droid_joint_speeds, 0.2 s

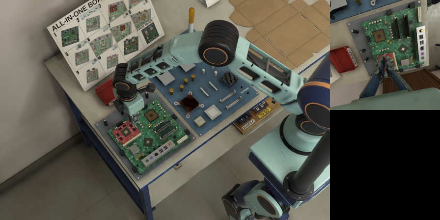R joints -34 52 7 84 -8 45 -46, 473 354 88, -1 -1 -100, -100 0 1, 5. Torso joints 430. Base. Camera -184 678 1521, 38 -27 -88, -61 -80 -2

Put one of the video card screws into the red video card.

[-0.23, 0.47, 0.02, -0.95, 0.00, 0.48, 0.14, 1.00, 0.000, 0.000, 0.000, 0.00]
